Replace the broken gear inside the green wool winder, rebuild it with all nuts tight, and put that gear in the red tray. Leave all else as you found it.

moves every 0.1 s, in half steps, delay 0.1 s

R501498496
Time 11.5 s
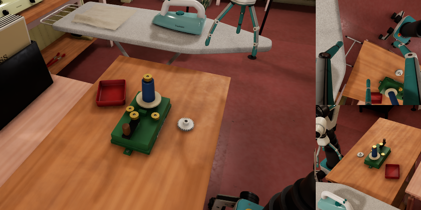C545 R570603436500600500456500410175t500404700i583548700m417548700e652558454

R501486496t500506500i495497500m505497500
R501470496t500512500i490494500m510494500
R493452493t500512500i490494500m510494500
R480442483t500511500i491495500m509495500e471470506
R454440465t500511500i490495500m510495500
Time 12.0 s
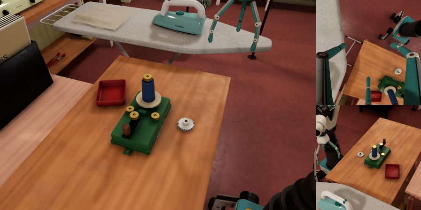C545 R570599436500600500456500410155t500416700i573542700m427542700e651557454

R427442443500498500500t500511500i490495500m509495500
R405448428t500511500i491495500m509495500
R393454418t500511500i491494500m509494500
R389462415500498500500t500511500i491494500m509494500
R387468415t500511500i490494500m510494500
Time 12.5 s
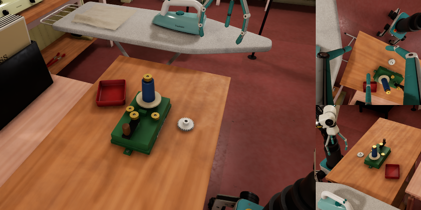C545 R553588424501600500457500410120t500435700i558533700m442533700e634540455

R387472415500498502500t500511500i490495500m510495500e385428473
R387476415500498502500t500511500i490494500m510495500e386432466
R387480415t500511500i490494500m510494500e387440460
R387484415500498502500t500512500i490494500m510494500e383452455
R387490415t500512500i490494500m510494500e386462451
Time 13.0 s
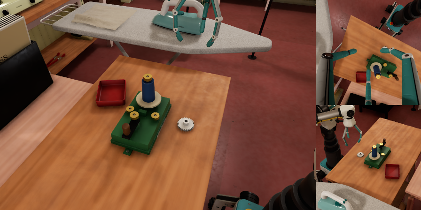C545 R529583406501600500458501409084t500453700i542524700m457525700e608523448

R391496418500498502500t500512500i490494500m510494500
R404504426t500512500i489494500m511494500
R420512438500496502500t500512500i489494500m511494500
R444520456t500506500i491495500m510494500
R465522473t500504500m505497500
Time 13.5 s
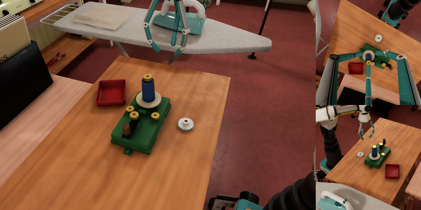C545 R507584391501600500460501409046t500472700i526515700m474515700e584516437

R486518486t500504499i496497499m504497499
Rt500501500i499499500m501499500
hold
hold
R500498498
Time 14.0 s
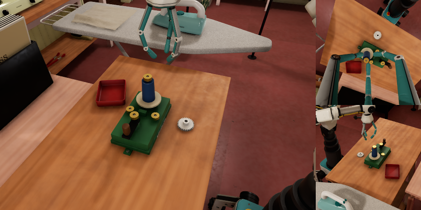C545 R504587389500600500460500408038t500474700i522512700m478512700e580517436

hold
R500496498
R498490498500504500500
R492488497500510500500
R482502499500522500500
R469524502500530500500
R455550504500534500500
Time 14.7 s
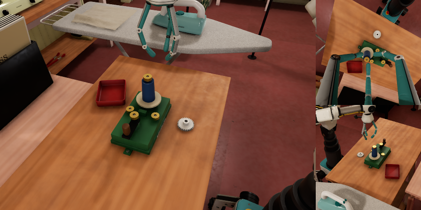C545 R503586389500600500455500410038t500474700i522512700m478512700e579517435

R449568505500534500500
R453574503500534500500
R465572501502532502500
R480560499502524502500
R492550499e490516503
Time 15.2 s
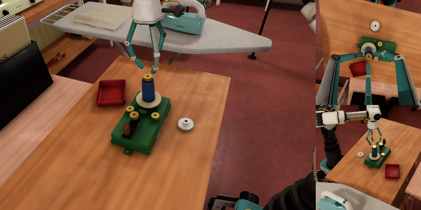C545 R494599390501600500435500424038t500474700i522512700m478512700e571521433

R498536498
R500524498
hold
hold
hold
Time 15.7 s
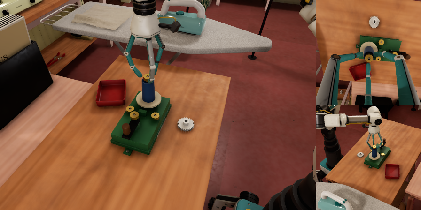C545 R492607390500600500431500428038t500474700i522512700m478512700e570523433

hold
hold
hold
R503496494
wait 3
R501498496t500501500i499500500m501500500
R499500496t500507500i494497500m506497500
R497502493t500512500i490495500m510495500
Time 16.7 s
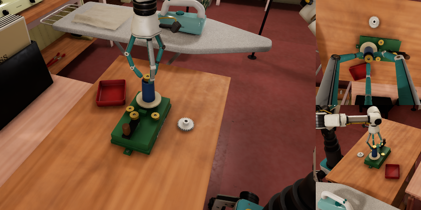C545 R492607390500600500431500428038t500475700i522512700m478512700e570523433

R497504493500498500500t500506498i492495498m508495498
R499502494500494500500t500512496i484491494m517490494
R501500496500480500500t500519492i476486489m525486488
R501498496500462500500t500521492i476486489m526486488
R501498496500428500500t500514495i485491494m517491493
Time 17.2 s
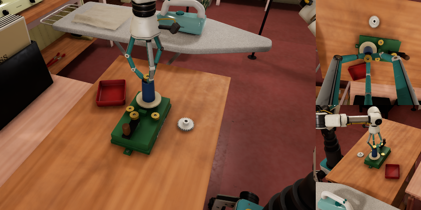C545 R492608389500600500433500425021t500482699i514508699m485508699e569524433

R501498496500396500500i486490494
R501498496500372500500t500516495i483488493m520489492e498526514
R501498496500362500500t500519494i480487491m522487491
R501498496500360500500t500521493i477486490m524486489
R499498496500360500500
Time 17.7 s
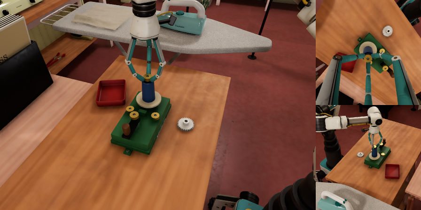C545 R492608389500600500499500400021t500482698i514508698m486508699e568528435

R499498496500360500500
R499498496500360500500i477485490e499522510
R499498496500360502500
R499498496500360502500i477485489m522485490
R499498496500360500500
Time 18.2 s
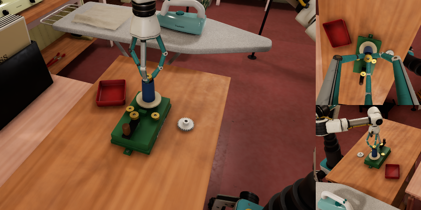C545 R492608390500600500585500447021t500483698i514508699m487509698e567533437

R499498496500360500500
R499498494500360500500i476484489m522483490
R499498494500360502500e499522508
R499498494500360502500
R501498494500360500500
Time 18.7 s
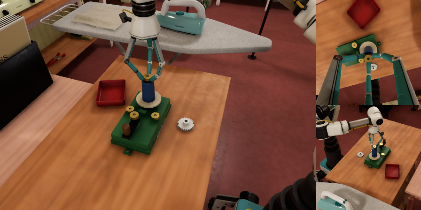C545 R492608390500600500590500544021t500483698i514509699m486509699e566538438

R501498494500360500500
R501498494500360500500e495518503
R501498494500360500500t500519494i477482489m523482489
R501498494500360500500
R501498494500358500500
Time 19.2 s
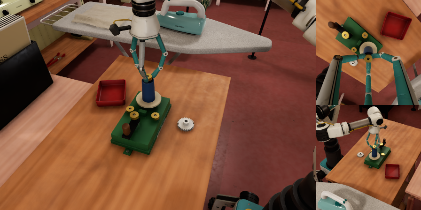C545 R492607390500600500509500600021t500484698i514509699m486509699e565542439

R501498494498358500500e497516504
R501498494500360500500
R501498494500360500500
R503498494500360500500t500519493i479482489
R503498494500362500500
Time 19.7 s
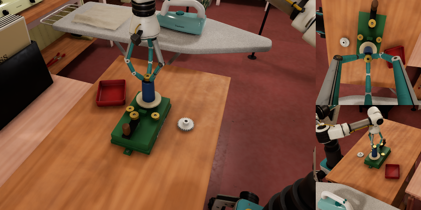C545 R492607390500600500420500560021t500483698i513509699m485508699e565545439

R503498494500380500500
R503498494500404500500e500508502
R503498496500440498500
Ri481482490
R503498496500490500500
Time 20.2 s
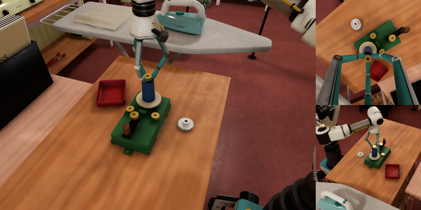C545 R492607389500600500401500483021t500482698i513508698m485507699e564547440

hold
hold
hold
Rt500510497i490491496m513492495
R503498496500504500500t500501500i500500501m500500501
R503498496500518500500t500499500i501500500m499500500
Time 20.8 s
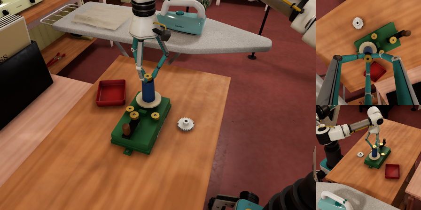C545 R492607389500600500402500479021t500482699i513508698m484508699e564547440

R503498496500536500500t500498500i501501500m499500500
R501500496500570498500t500498500i502500499m499500499
R500498498500602498500t500498500i502501500m498500500
R502498498500624500500t500497500i503502500m497500499
R502496498500632500500t500498500e506486501
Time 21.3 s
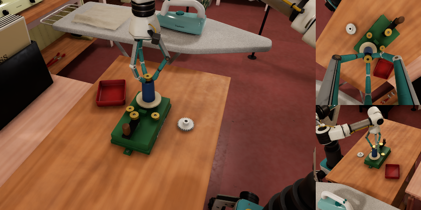C545 R492608389500600500402501522028t500479699i516509699m481509699e564547439

R502498498500634500500i504502500m498502500
R500498498500634500500t500499500
R501498496500634500500t500498501i503502501m499502501
R501498496502634500500
R500496498502636500500e506484499
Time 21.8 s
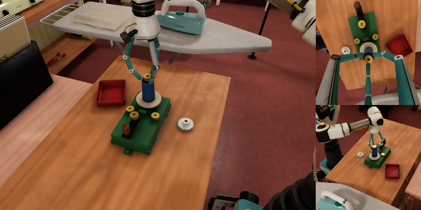C545 R492608389500600500463501593036t500476699i521512699m479512699e565544439

R501496496502636500500i501500500
R501498496500634500500
R503498496500634500500
R500498498500634500500e506484499
R500498498500634500500
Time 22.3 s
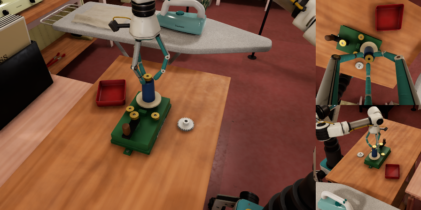C545 R492608389500600500557500582037t500475700i522512700m478512700e565541439

R501498496500634500500
R500496498502634500500
R502498498502636500500
R501496496502636500500e507480497
R503498496500634500500
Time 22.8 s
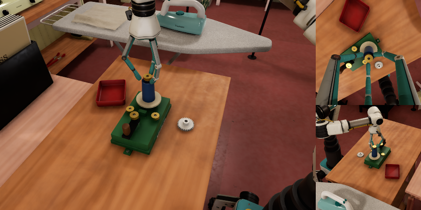C545 R492607389500600500600500498037t500475700i522512700m478512700e566537438

R501498496500634500500
R500498498500634500500e508480497
R500498498500634500500
R500498498500634500500
R503498496500634500500
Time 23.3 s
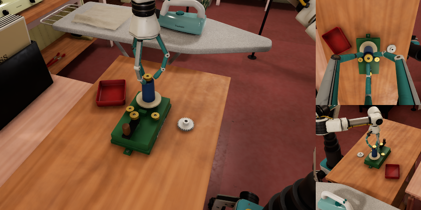C545 R492607389500600500554500416037t500475700i522512700m478512700e568532436

R500498498500636500500e505476491
R501498496500636500500
R501496496500634500500
R503496496500630500500
R502498498500610500500
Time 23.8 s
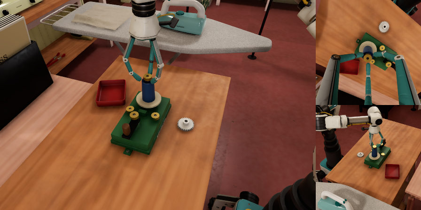C545 R492607389500600500460500408037t500475700i522512700m478512700e569526434

R502498498500584500500
R500498498500550500500
hold
hold
hold
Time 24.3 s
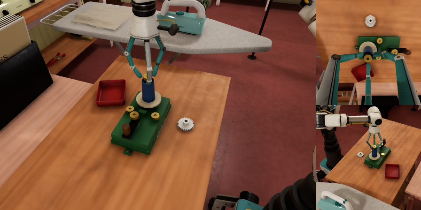C545 R492607389500600500422500437037t500475700i522512700m478512700e569524433

hold
Rt500506500i495497500m505497500
R500498498500498500500t500511500i490495500m510495500
R500498498500488500500t500505498i494497498m506497498
R500498498500472500500t500509497i489494496m511494496
R501498496500436500500t500515494i484490493m518490492
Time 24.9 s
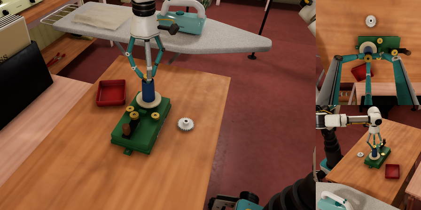C545 R492607390500600500425500434025t500480699i515509699m484509699e569524433

R501498496502400500500t500513496i486491495m516491494e495520509
R501498496502376500500t500510497i490493497m512494496
R501496496500366500500t500509497m512495496
R501498496500366500500i490493496
R500498498500364500500t500510497i489492495m513494495e496528512
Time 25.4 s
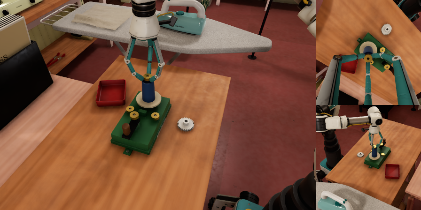C545 R492608390500600500491500400022t500482698i514509699m485508699e568528435

R500496498500364500500t500512496i486491494m515493494
R501496496500364500500t500510497i488492495m513493495
R500496498500364500500t500509498i489493496m511494496
R501496496500364502500e497522508
R501496496500364502500t500508498i489492496
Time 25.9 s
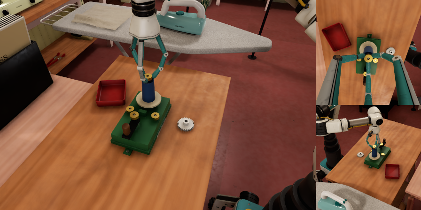C545 R492608390500600500578500437022t500482698i515509698m485508698e567533437

R501496496500364502500t500509497i488491495m512493495
R501498496500364500500
R500498498500364500500t500511496i486490494m514492494e497518506
R500496498502364500500t500512496i483489493m516490493
R501496496500364502500t500510497i486490494m515492494
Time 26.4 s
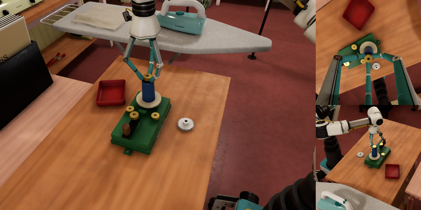C545 R492608390500600500595500531022t500483698i515509698m485509698e566537438

R501496496500364500500t500507498i490491496m512494496
R501496496500364500500t500508498i489490496m513493496
R501496496500364500500t500510497i487489494m516492494
R501496496500364500500t500508497i489490495m514493495e499520506
R501498496500362500500t500509497i486489494m516491494
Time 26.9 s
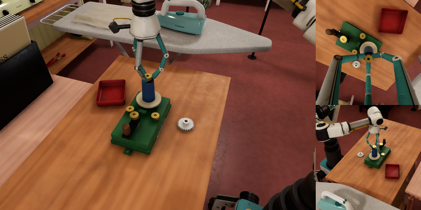C545 R492607390500600500526500596022t500483698i515509698m485509699e566541439

R499496496500362500500t500511497i484488494m518490493
R499496496500364500500t500512496i484488493m519490492e499514504
R501496496500364500500
R501496496500364500500t500513496
R501496496500364500500
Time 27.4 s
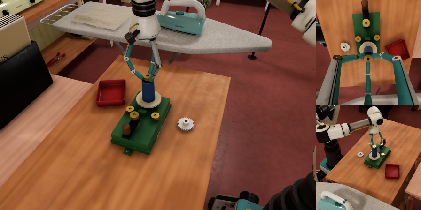C545 R492607390500600500433500575021t500483698i514509698m485508698e565544439

R501496496500364500500e499516504
R501496496500366500500
R501496496500382500500
R501496496500404500500
R501496496500440500500
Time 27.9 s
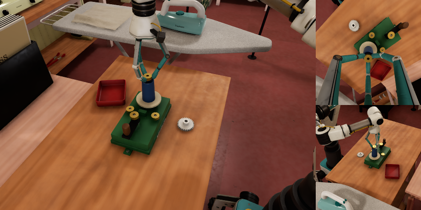C545 R492607390500600500400500490021t500482698i514509698m485508698e564547440

Rt500510497i488490495m516494495
Rt500508498i491491496m513496496
hold
Ri490492496
Rt500510497i489492496m514495495
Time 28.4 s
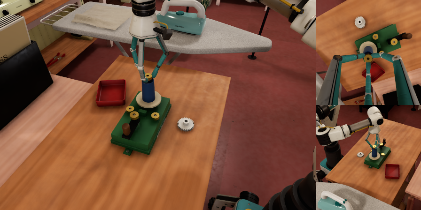C545 R492607390500600500404500472022t500482699i515508698m485508698e564548440

Rt500505499i494496498m507497498
Rt500499500i500499500m500499500
R501498496500508500500i501500500m499500500
R501498496500524500500t500498500i502501500m499501500
R503498496500554500500t500498500i502501500m499502500e504490501
R503498496500588500500t500498500i502501500m498502500
R503496496500616500500t500498500i502501500
R502498498500630500500t500498500i503502500m497501500
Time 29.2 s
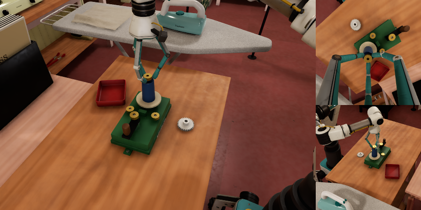C545 R492607389500600500400500497029t500478699i517509699m483510699e564547440

R500498498500636500500t500498500m497501500
R500498498500638500500i502502501m497501501e502488498
R500498498500638500500i502502501
R500498498500638500500m499501500
R502498498500638500500t500499500
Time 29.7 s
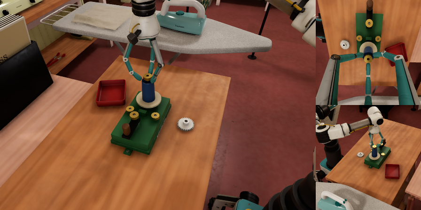C545 R492607390500600500441500581036t500476699i521512699m478512700e565544439

R502498498500638500500e504484499
R501496496500636500500
R501496496500636500500
R501498496500638500500
R500498498500638500500
